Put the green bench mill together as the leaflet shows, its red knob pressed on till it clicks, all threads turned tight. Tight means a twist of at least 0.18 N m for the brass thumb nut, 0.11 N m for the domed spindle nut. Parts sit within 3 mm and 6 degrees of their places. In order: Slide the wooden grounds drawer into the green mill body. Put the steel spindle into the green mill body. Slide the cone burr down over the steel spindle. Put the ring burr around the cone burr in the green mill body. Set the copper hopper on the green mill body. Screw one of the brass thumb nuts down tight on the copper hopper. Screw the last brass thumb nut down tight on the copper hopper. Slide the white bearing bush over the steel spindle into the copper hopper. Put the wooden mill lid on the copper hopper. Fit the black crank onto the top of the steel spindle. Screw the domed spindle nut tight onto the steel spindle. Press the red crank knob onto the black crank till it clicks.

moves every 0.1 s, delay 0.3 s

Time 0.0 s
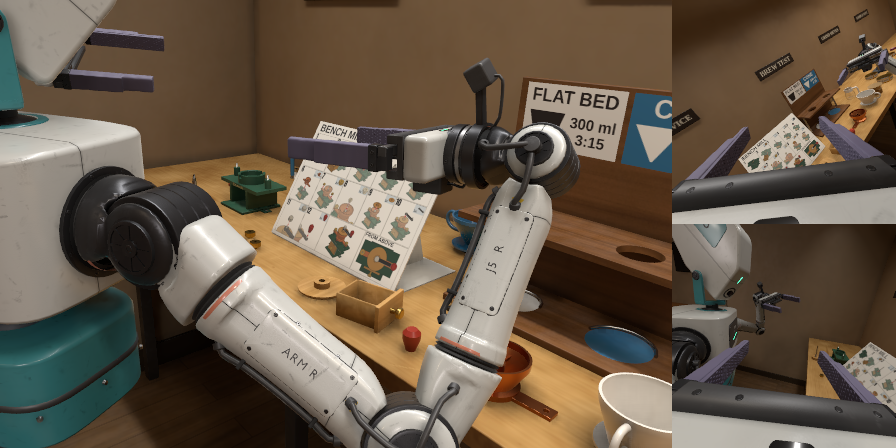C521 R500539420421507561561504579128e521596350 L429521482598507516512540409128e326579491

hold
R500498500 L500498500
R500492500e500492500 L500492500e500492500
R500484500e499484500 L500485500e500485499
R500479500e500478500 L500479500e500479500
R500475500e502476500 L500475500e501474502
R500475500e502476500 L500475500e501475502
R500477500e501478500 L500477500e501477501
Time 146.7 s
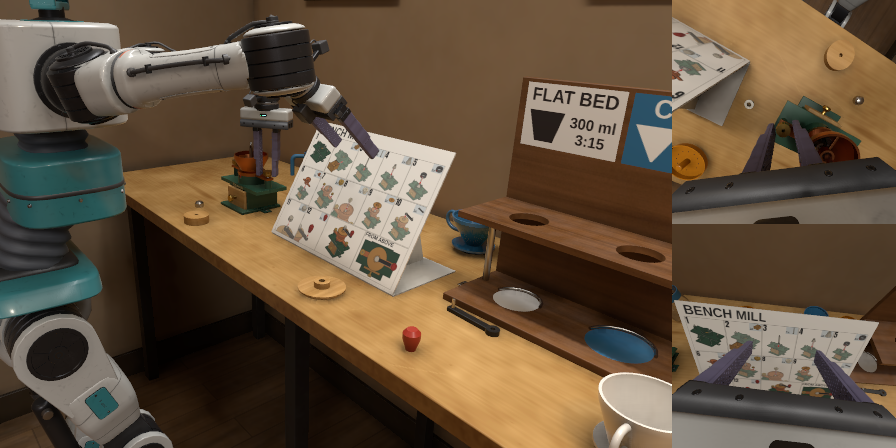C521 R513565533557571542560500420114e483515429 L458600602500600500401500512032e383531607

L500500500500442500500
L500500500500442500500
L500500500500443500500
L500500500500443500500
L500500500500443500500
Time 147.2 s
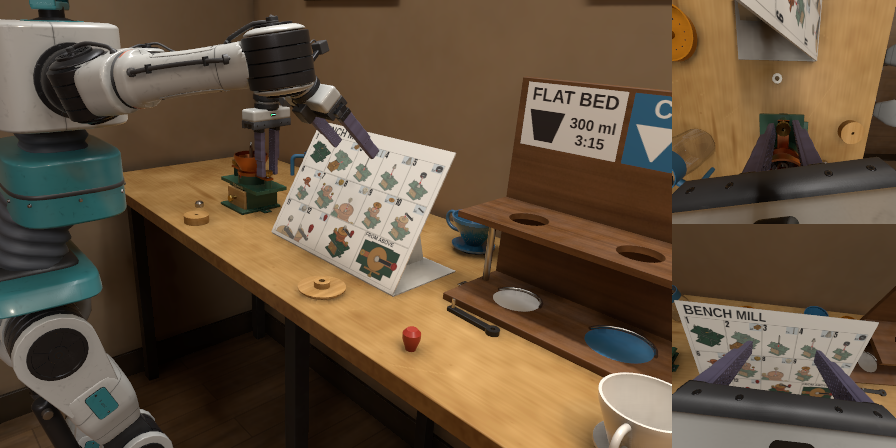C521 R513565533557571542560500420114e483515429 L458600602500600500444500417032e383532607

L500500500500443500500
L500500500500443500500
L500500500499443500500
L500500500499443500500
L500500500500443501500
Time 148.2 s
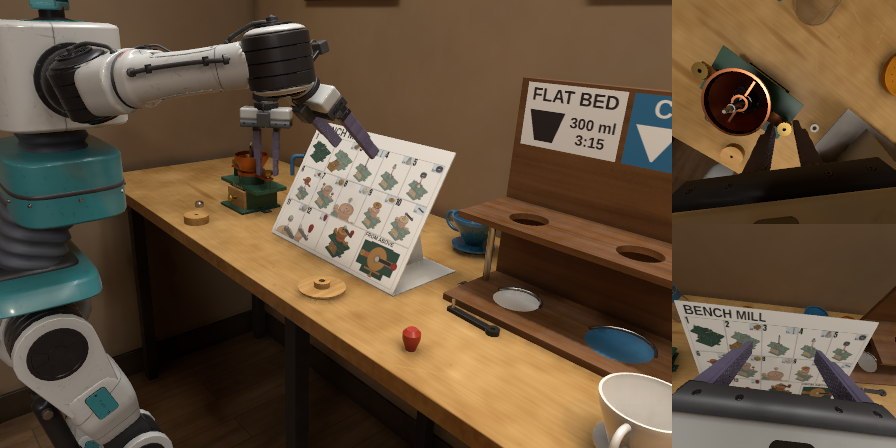C521 R513565533557571542560500420114e483515429 L458600602501600499600499502032e383533608

L500500500500444500467
L500500500500462500500
hold
hold
L500500499500502500500
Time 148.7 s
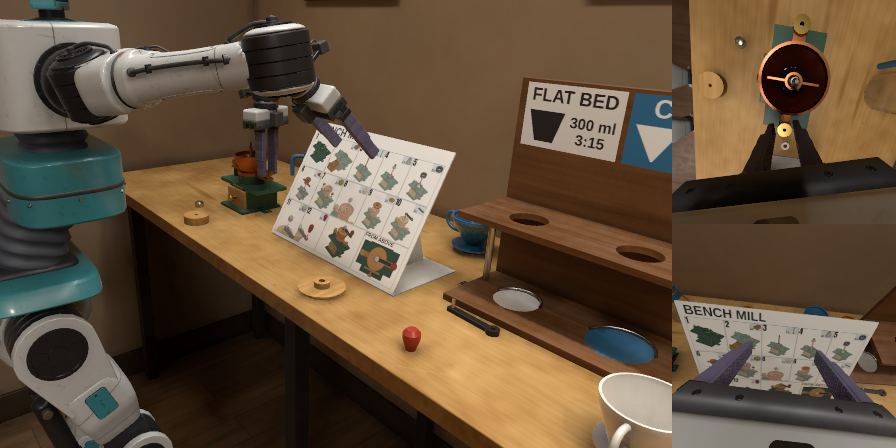C521 R513565533557571542560500420114e483515429 L458600602501600500548499587032e382534608

L500500499500520500500
L500500499500543500500
L500500499500554500500
L500500499500557500500
L500500499500558500500
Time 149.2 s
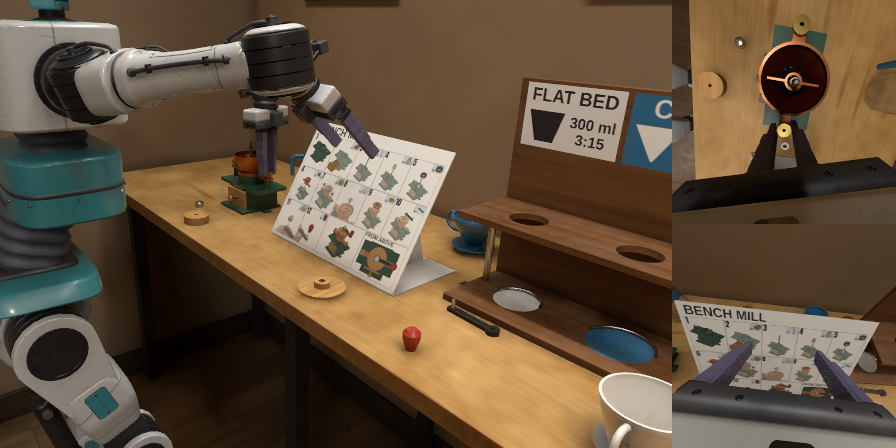C521 R513565533557571542560500420114e483515429 L458600602501600500562499579025e383534608

L500500499500558500500
L499500499500558500500
L499500499500557499500
L499500499500557499500
L499500499500558500500
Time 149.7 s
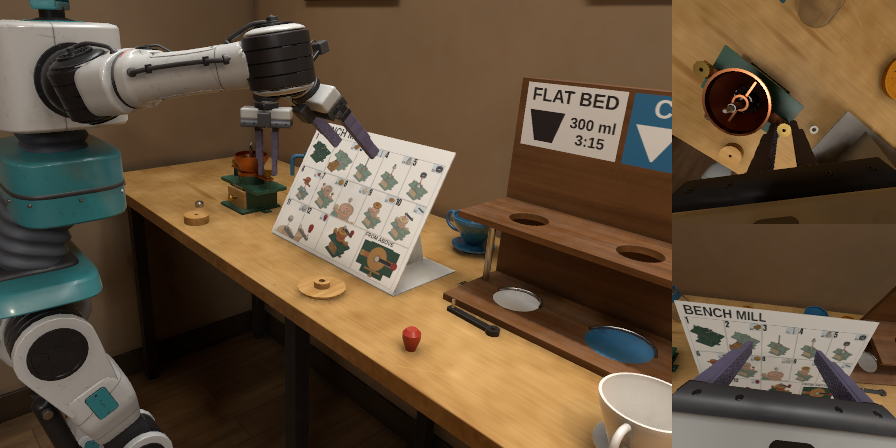C521 R513566533557571542560500420114e483515429 L458600602500600500598500482025e383533607

L498500499499558500500
L498500499499558500500
L498500499500558500500
L498500499500557500500
L498500499500557500500
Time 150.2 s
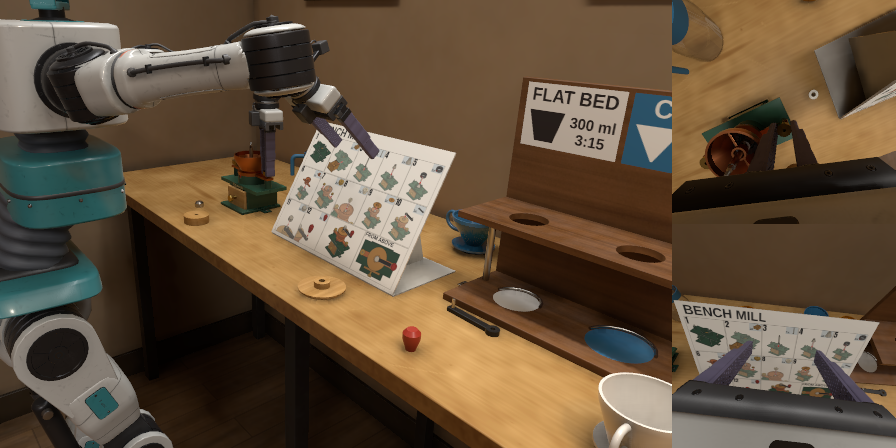C521 R513566533557571542560500420114e483515429 L458600602501600500529500404025e383532607

L498500500500558500500
L498500500500558500500
L498500500500557500500
L498500500500557500500
L498500501500558500500
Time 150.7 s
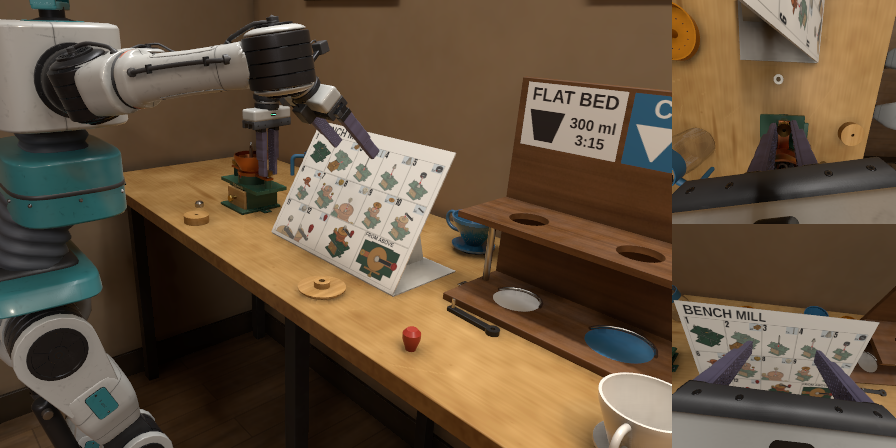C521 R513566533557571542560500420114e483515429 L458600602500600499428500430025e383532607

L499500501500558500500
L499500501501558500500
L499500501500557500500
L499500501500557500500
L499500501500557499500
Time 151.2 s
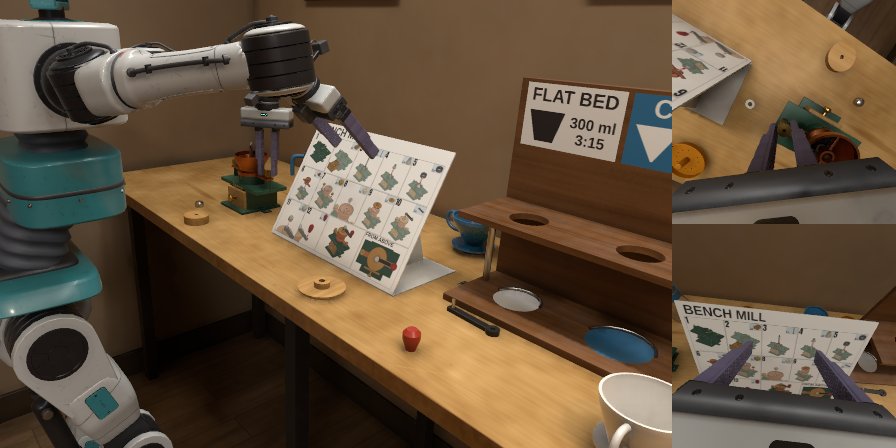C521 R513565533557571542560500420114e483515429 L458600601500600500405500532025e383532607

L500500500500556499500
L500500500500538500500
L500500500500515500500
hold
hold
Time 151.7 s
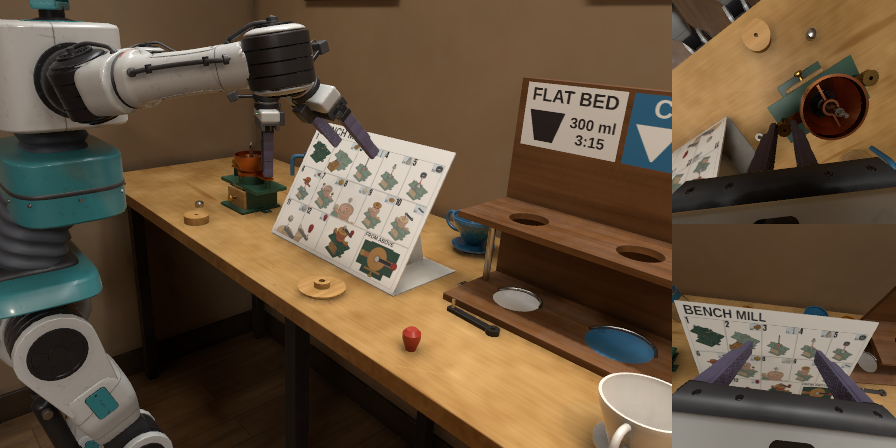C521 R513565533557571542560500420114e483515429 L458600602500600500480500598025e383531607

L500500500500500500510
L500500500500500500507
hold
hold
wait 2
L500500500500491500500
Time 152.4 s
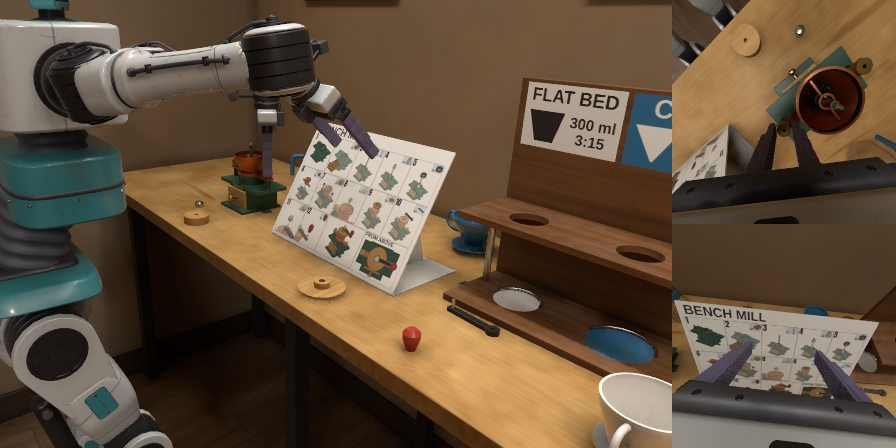C521 R513565533557571542560500420114e483515429 L458600602500600500486500599032e383531607

L500500500500468500500
L500500500500450500500
L500500500500444500500
L500500500500442500500
L500500500500442500500
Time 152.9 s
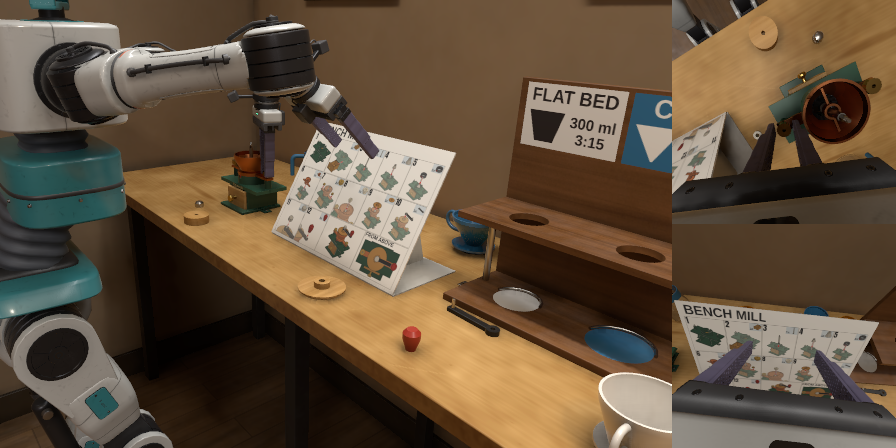C521 R513565533557571542560500420114e483515429 L458600602500600500455500589032e383531607

L500500500500443500500
L500500500500443501500
L500501500500443501500
L500501499500443500500
L499500500500442500500
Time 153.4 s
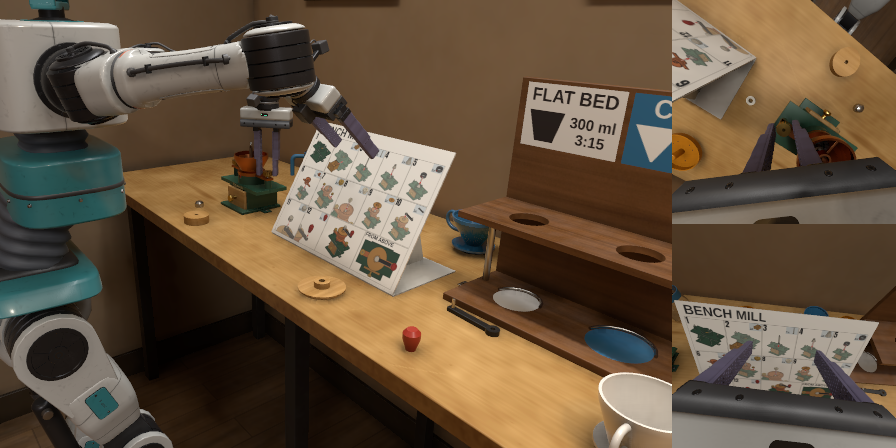C521 R513565533557571542560500420114e483515429 L458600602500600500400500501032e383532607

L500500500500442500500
L500500500500443500500
L500500500500443500500
L500500500500442500500
L500500500500442500500
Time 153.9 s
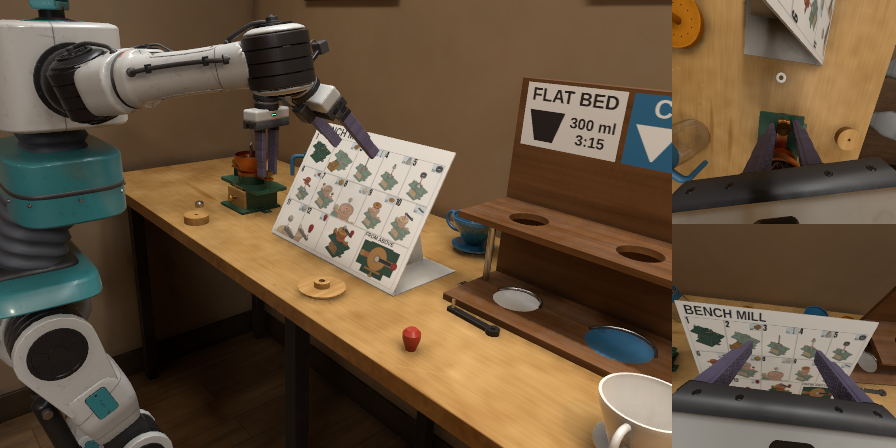C521 R513565533557571542560500420114e483515429 L458600602500600500453499412032e383532607

L500500500500443500500
L500500500500443500500
L500500500500443500500
L500500500500443501500
L500500500500442501500
